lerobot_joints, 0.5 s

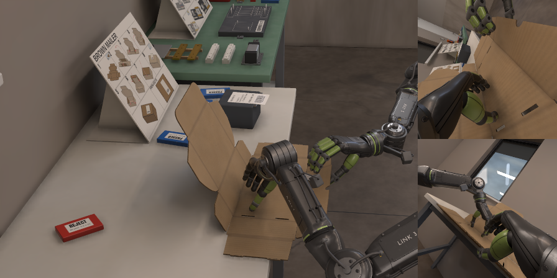R joints 75 53 -102 135 -33 -40 103, 420 -9 849, 54 56 -63, 44 45 78, 45, tips 15 14 125, 21 74 125, 4 74 125, -13 75 122, -28 77 109. L joints 52 29 -36 98 64 -77 -44, 556 102 819, 42 3 -91, -17 99 -5, 60, tips 14 -9 124, 21 -84 126, 4 -84 125, -13 -85 121, -28 -87 109. Torso joints 253. Base. Camera 90 1480 1724, 35 -82 -45, -93 -37 -4
{"right_j1.pos": 74.5, "right_j2.pos": 52.5, "right_j3.pos": -102.3, "right_j4.pos": 134.8, "right_j5.pos": -33.4, "right_j6.pos": -40.1, "right_j7.pos": 103.4, "right_grip.pos": 47, "right_thumb_x.pos": 15.1, "right_thumb_y.pos": 14.5, "right_thumb_z.pos": 124.9, "right_index_x.pos": 21.1, "right_index_y.pos": 74.5, "right_index_z.pos": 125.0, "right_middle_x.pos": 4.3, "right_middle_y.pos": 74.2, "right_middle_z.pos": 125.4, "right_ring_x.pos": -12.6, "right_ring_y.pos": 74.8, "right_ring_z.pos": 121.8, "right_little_x.pos": -27.8, "right_little_y.pos": 76.6, "right_little_z.pos": 109.4, "left_j1.pos": 52.1, "left_j2.pos": 29.0, "left_j3.pos": -35.9, "left_j4.pos": 97.8, "left_j5.pos": 63.5, "left_j6.pos": -76.7, "left_j7.pos": -44.4, "left_grip.pos": 63, "left_thumb_x.pos": 13.9, "left_thumb_y.pos": -9.0, "left_thumb_z.pos": 124.1, "left_index_x.pos": 21.2, "left_index_y.pos": -83.9, "left_index_z.pos": 125.7, "left_middle_x.pos": 4.2, "left_middle_y.pos": -84.4, "left_middle_z.pos": 125.3, "left_ring_x.pos": -12.5, "left_ring_y.pos": -85.3, "left_ring_z.pos": 121.4, "left_little_x.pos": -27.7, "left_little_y.pos": -86.7, "left_little_z.pos": 109.2, "t1.pos": 252.7, "forward.pos": 0.0, "left.pos": 0.0, "turn_left.pos": 0.0}

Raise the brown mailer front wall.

{"right_j1.pos": 90.7, "right_j2.pos": 40.2, "right_j3.pos": -102.2, "right_j4.pos": 131.9, "right_j5.pos": 1.2, "right_j6.pos": -60.3, "right_j7.pos": 93.2, "right_grip.pos": 31, "right_thumb_x.pos": 14.6, "right_thumb_y.pos": 24.8, "right_thumb_z.pos": 123.7, "right_index_x.pos": 21.1, "right_index_y.pos": 73.7, "right_index_z.pos": 125.3, "right_middle_x.pos": 4.3, "right_middle_y.pos": 74.2, "right_middle_z.pos": 125.4, "right_ring_x.pos": -12.7, "right_ring_y.pos": 74.7, "right_ring_z.pos": 121.7, "right_little_x.pos": -27.7, "right_little_y.pos": 76.5, "right_little_z.pos": 109.4, "left_j1.pos": 50.9, "left_j2.pos": 28.9, "left_j3.pos": -36.4, "left_j4.pos": 96.8, "left_j5.pos": 63.5, "left_j6.pos": -76.3, "left_j7.pos": -45.3, "left_grip.pos": 61, "left_thumb_x.pos": 23.7, "left_thumb_y.pos": -10.9, "left_thumb_z.pos": 124.4, "left_index_x.pos": 24.2, "left_index_y.pos": -85.9, "left_index_z.pos": 125.7, "left_middle_x.pos": 4.2, "left_middle_y.pos": -84.8, "left_middle_z.pos": 125.2, "left_ring_x.pos": -12.6, "left_ring_y.pos": -84.4, "left_ring_z.pos": 121.5, "left_little_x.pos": -27.7, "left_little_y.pos": -87.3, "left_little_z.pos": 109.4, "t1.pos": 252.6, "forward.pos": 0.0, "left.pos": 0.0, "turn_left.pos": 0.0}
